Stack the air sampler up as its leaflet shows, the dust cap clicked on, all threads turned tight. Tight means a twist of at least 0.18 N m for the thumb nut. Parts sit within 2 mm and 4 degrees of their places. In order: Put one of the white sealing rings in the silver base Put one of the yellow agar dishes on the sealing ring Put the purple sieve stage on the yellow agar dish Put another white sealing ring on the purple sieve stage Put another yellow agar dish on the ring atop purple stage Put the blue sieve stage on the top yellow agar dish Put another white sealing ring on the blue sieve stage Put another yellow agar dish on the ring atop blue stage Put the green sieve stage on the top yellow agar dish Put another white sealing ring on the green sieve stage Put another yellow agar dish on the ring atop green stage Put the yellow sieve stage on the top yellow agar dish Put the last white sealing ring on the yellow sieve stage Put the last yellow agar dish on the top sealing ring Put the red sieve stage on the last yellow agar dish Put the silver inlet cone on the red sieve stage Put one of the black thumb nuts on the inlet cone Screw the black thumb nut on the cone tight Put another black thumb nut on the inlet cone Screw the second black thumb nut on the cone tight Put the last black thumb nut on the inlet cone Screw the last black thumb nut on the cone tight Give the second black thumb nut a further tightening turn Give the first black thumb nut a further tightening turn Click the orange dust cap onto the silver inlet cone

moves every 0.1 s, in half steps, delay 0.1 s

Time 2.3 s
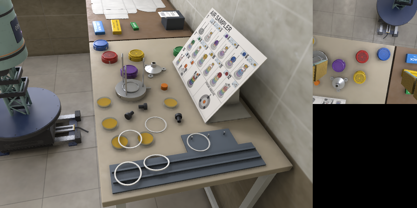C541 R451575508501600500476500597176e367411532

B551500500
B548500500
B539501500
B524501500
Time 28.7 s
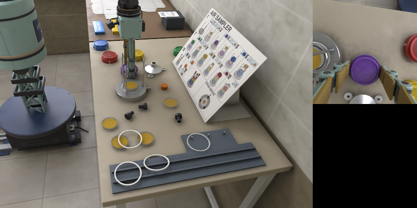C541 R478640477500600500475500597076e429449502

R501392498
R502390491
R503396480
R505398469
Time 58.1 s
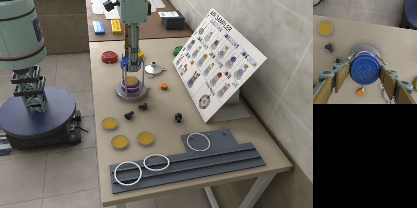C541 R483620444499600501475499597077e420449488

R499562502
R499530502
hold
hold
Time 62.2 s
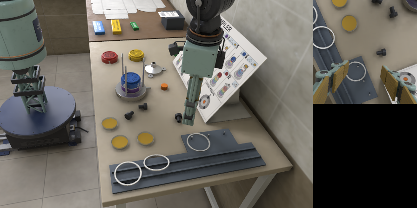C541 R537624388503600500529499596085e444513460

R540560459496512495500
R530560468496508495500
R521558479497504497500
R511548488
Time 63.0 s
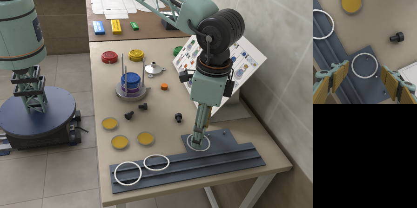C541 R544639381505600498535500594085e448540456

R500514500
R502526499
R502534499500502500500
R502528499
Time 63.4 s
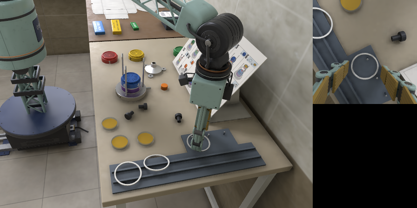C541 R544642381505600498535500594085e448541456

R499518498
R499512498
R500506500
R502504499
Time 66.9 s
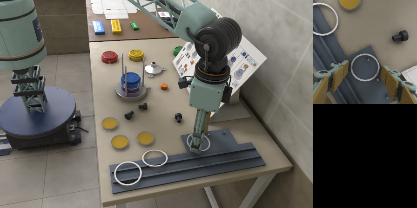C541 R544642381506600498536500593086e448540456

R500482500
hold
hold
hold
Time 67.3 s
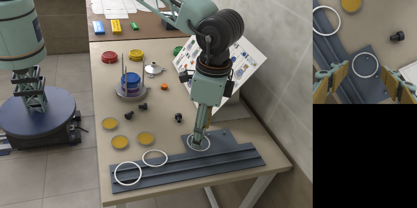C541 R544639381506600498536500593086e448539456

R500512500
R500526500
R500534500
R498528501
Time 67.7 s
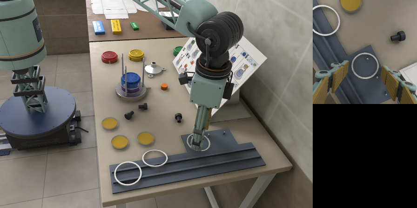C541 R544642381505600498536500593086e448542456

R500518500
R500512500
R500508500
R500506500
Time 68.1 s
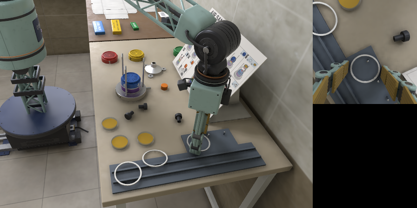C541 R544646381505600498536500593086e448543456

hold
hold
hold
hold
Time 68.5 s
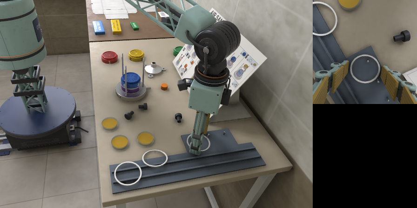C541 R544646381505600498536500593086e448543456

R500504500500500500487
hold
hold
R499506498
hold
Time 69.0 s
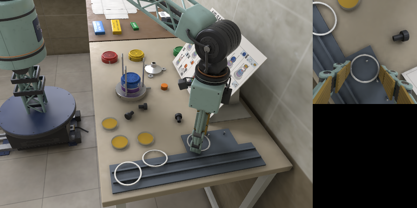C541 R544645382505600497536501593075e448542456

R499512498502500499500
hold
hold
R498492499
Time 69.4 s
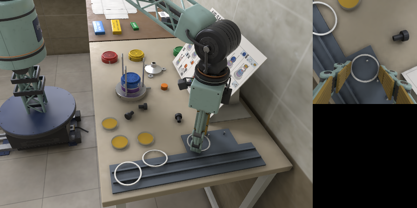C541 R544645382506600498536500593074e448543456

R498472499500506500500
R499446498499522498500
R503434497499540498500
R503452495498552499500
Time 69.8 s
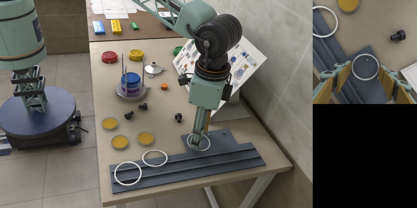C541 R544638381506600497545500589073e447535456

R501482498498538501500
hold
hold
hold
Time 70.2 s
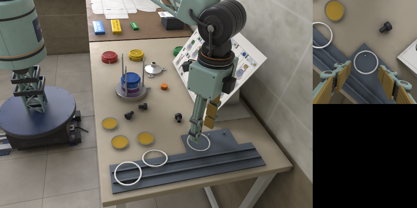C541 R544634381505600495563500578073e448533457

R500502500500512500500
R501504498499528498513
R503506495498546499500
R503506495498558499500
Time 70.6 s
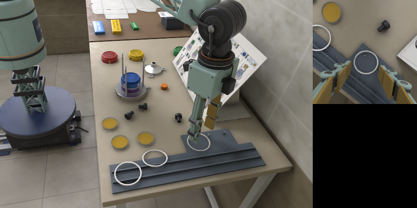C541 R545634380505600494573500569076e448533457

R501510496498564499500
R501512496498562499500
R501516496498548499500
R501522498498530501500
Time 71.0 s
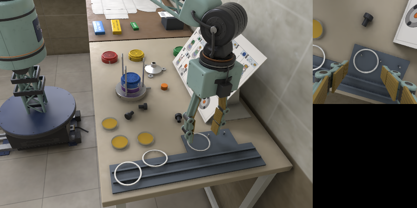C541 R545636380503600491595500531086e449537458

R501514498498514501500
hold
hold
hold
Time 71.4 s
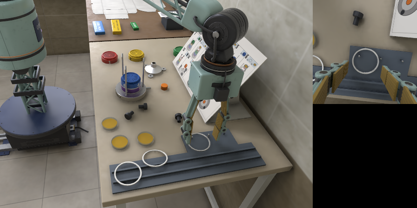C541 R545639379502599490598500522086e450540459

hold
hold
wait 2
R500514500502500499500
R500528500
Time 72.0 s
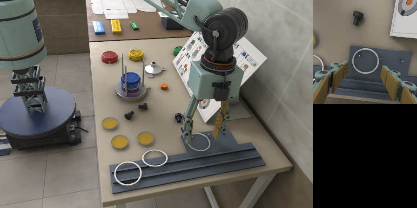C541 R545639379502599490598500522086e450540459

R500534500
R500526500
R500516500
R500514500
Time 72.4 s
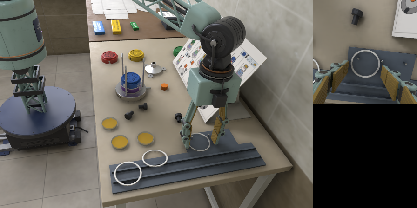C541 R545644379502600491598500522086e450544458

R500508500
R500506500
R499504498
hold
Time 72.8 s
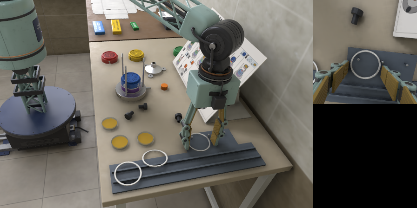C541 R545646379502600491597500522086e450545458

hold
hold
hold
R500504500498500501490
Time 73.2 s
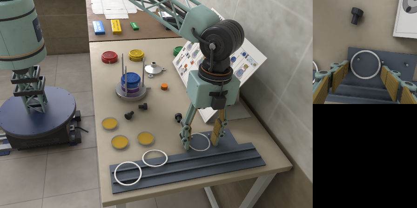C541 R545646379502600491597500522086e450545458

R500504500498500501490
R500504500500500500490
R499506498500500500495
hold
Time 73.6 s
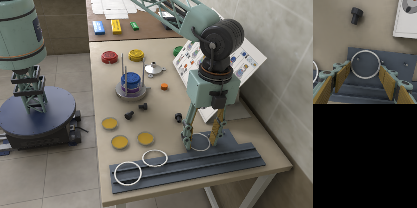C541 R545646379502600491597500522077e450544458

hold
R500506500500500500497
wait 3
R500486500
R498464501
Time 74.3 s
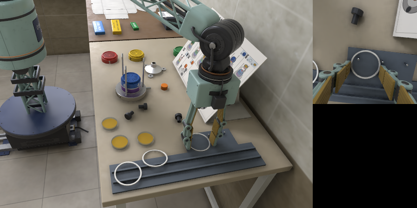C541 R545645379502600490597500522076e450543458

R490436509500502500500
R482426518500504500500
R476426526500506500500
R467440535500508500500
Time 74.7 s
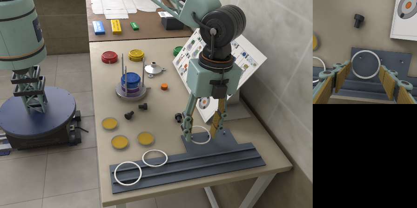C541 R543633381502599490598500521076e448523460

R458452542501510502500
R450456550501510502500
R442458557502512501500
R434458566502514501500
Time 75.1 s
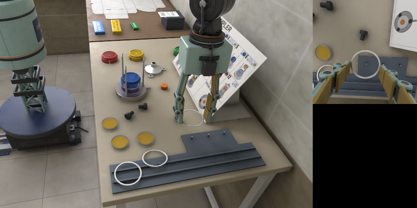C541 R534624390502599489599499514076e442495467

R431456569503516503500
R430458573504516505500
R428458574504518505500
R426456572503518503500
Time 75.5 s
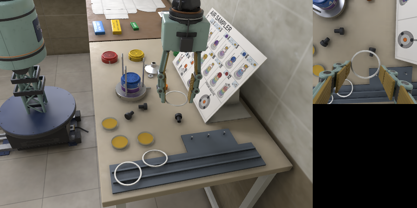C541 R522616403502599489600498504076e435477474

R427456572503516503500
R427456572504516505500
R430458573506516505500
R430458573506518505500
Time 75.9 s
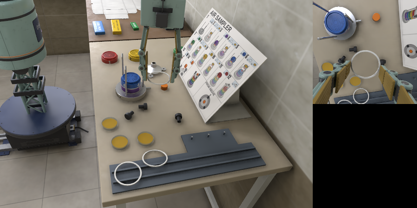C541 R505606420501599488600498491076e423452486

R427458572504518505500
R429468571504516505500
R429492569504516505500
R439526560504514505500
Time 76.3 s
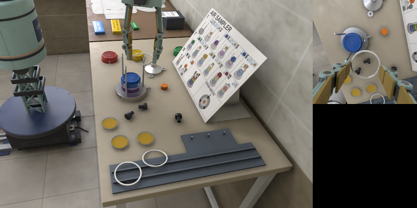C541 R492599433500599488598498481076e415441494

R458568542504510505500
R480596523504506505500
R494610508
R499598502
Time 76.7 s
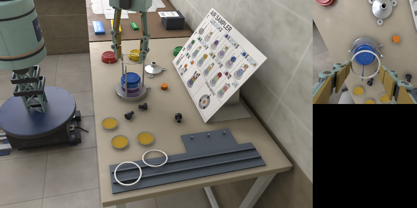C541 R482610442498599489596499473076e416440495

R500572500
R500546500
R500518500
hold
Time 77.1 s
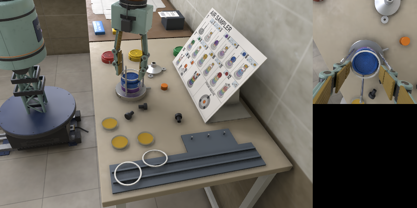C541 R482627443497599490596501473076e423450491

hold
R500500500
hold
R500506500
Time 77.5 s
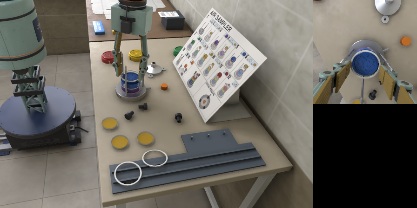C541 R482627443497599490596500473076e423450491

R502508499
R502512499
R500510500
R500508500
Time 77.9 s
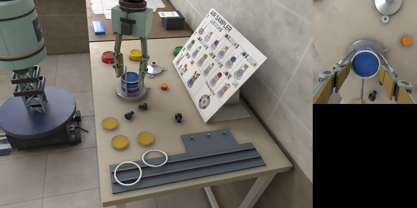C541 R482629443497599490596500473076e424451490

R500506500
hold
hold
hold
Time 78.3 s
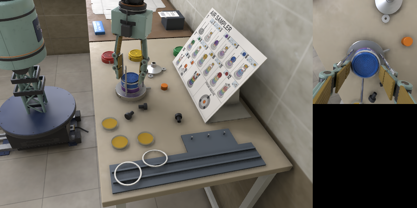C541 R482630443497599490596500473076e425452490

R500500500500500500510
hold
hold
hold
hold
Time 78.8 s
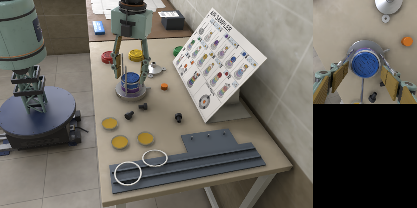C541 R482630443497599490596500473086e424452490

hold
R500480500
R500454500
R500422500
R500404500
